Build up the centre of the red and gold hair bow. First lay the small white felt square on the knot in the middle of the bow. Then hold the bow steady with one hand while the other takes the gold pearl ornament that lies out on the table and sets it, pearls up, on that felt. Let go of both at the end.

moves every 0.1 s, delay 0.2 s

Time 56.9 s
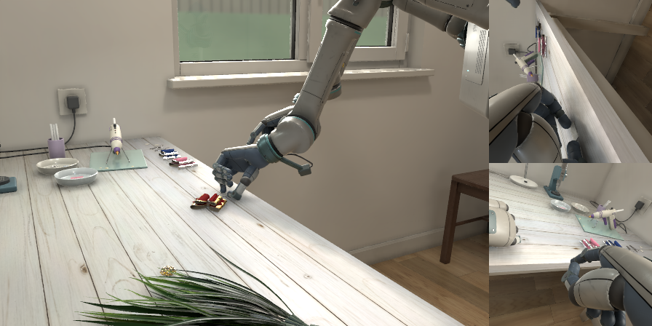C515 R517569532485595473403491522000t533578595i529610616m505529574r492526568l481528565e593464581 L486580490440571462555501416006t517473604i519440604m506464587r491469578l482468570e563469474

Lt500499500i500501500
Lt500497500i500501500m500501497r500501497l501501498
Lm501502496r501501496l501501497
L500502499m501502496l501501496
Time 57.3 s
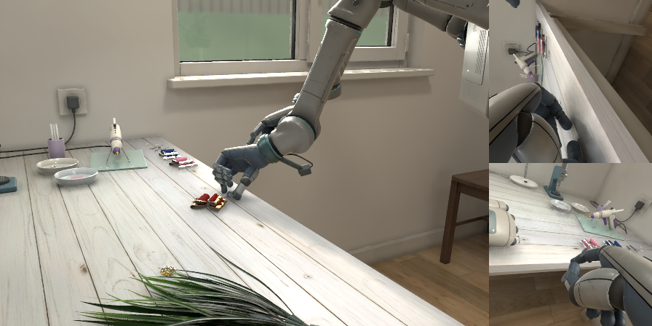C515 R517569532485595473403491522000t533578595i529610616m505529574r492526568l481528565e593464581 L486580490440571462555501416003t517471604i519442603m506464586r491469578l482468570e563469474

Lt501498499i501502499m500502496r500501496l501500497
Lm500501496r500501496l501500497
Lr500501496
Li500503499m500500497r500500497
L500500500
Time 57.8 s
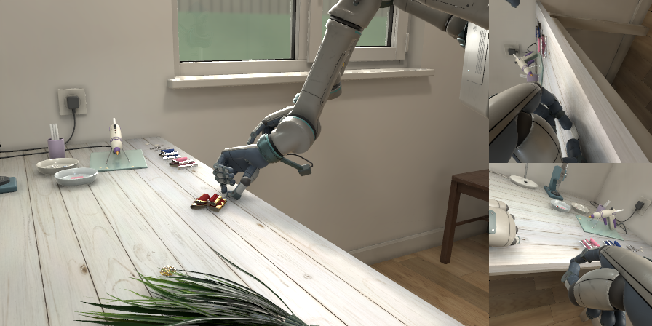C515 R517569532485595473403491522000t533578595i529610616m505529574r492526568l481528565e593464581 L486580490440571462555501416001t518470604i520442603m507466580r492470572l482469564e563469474

Le498499495
L500499499
L500495499e498495492
L500492500500502500500e497493489
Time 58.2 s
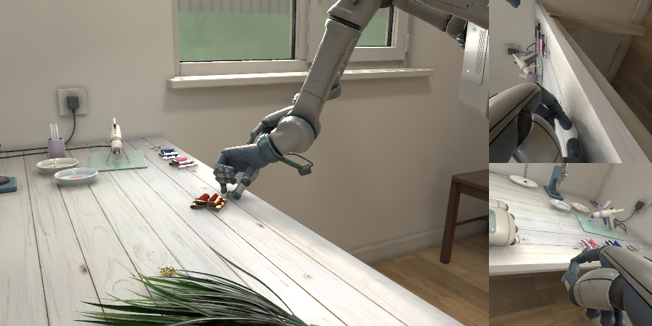C515 R517569532485595473403491523000t533578595i529610616m505529574r492526568l481528565e593464581 L486580490441571462555500416001t518470604i519442604m507466578r492470571l482469564e563469473

L500491500500505500500e497492487
L500491499501509500500e496492482
L499487497501512500500e496489476
L499484496500515500500e496487470
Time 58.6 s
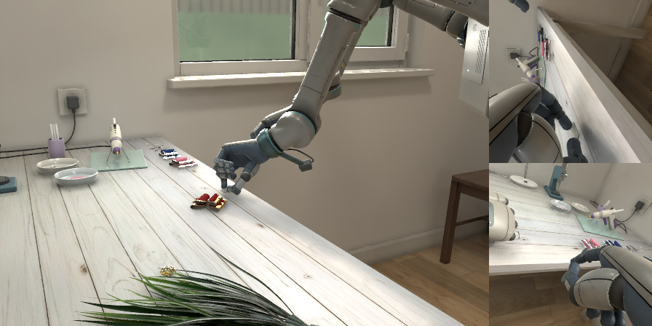C515 R517569532485595473403491522000t533578595i529610616m505529574r492526568l481528565e593464581 L486577490438571465550500413001t518470604i519442604m507466578r492470571l482469564e562466469

L499483494500516500500
L498483493501516500500
L497484491501517499500
L496487489501517499500
